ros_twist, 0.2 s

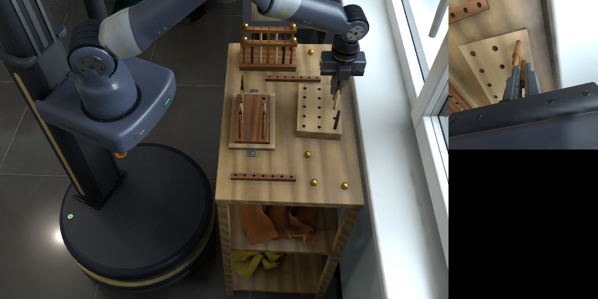R 582 335 71, 0 -1 -100, 91 41 0, 8. Base. Camera 749 -577 992, -31 51 -80, 88 47 -4

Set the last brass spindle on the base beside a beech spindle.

twist: {linear: {x: -0.001, y: 0.001, z: 0.058}, angular: {x: 0.00, y: 0.00, z: 0.00}}
gripper: {position: 0.000}
cmd_vel: {linear: {x: 0.000, y: 0.000}, angular: {z: 0.00}}
